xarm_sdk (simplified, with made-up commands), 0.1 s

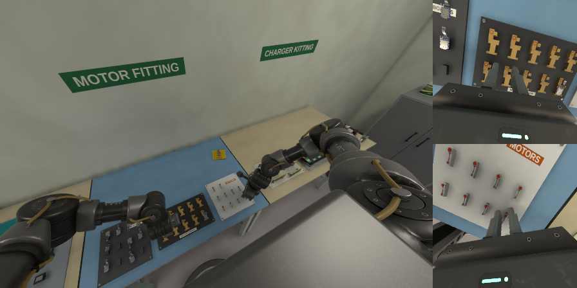R 385 -339 24, 19 15 -97, 63 -78 0, 16. L 409 69 49, 31 0 -95, 0 -100 0, 28. Base. Camera 123 -37 796, 63 -31 -71, -44 -90 0
right.set_servo_cartesian([385.5, -338.7, 23.8, 179.8, -13.7, 39.2])
right.set_gripper_position(122)
left.set_servo_cartesian([409.1, 69.5, 48.7, -179.9, -18.1, 0.2])
left.set_gripper_position(216)
base.move(0.0, 0.0, 0.0)

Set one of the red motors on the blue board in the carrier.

right.set_servo_cartesian([385.6, -338.7, 24.2, 179.7, -13.7, 39.2])
left.set_servo_cartesian([419.3, 125.7, 48.5, -179.8, -18.0, 0.2])
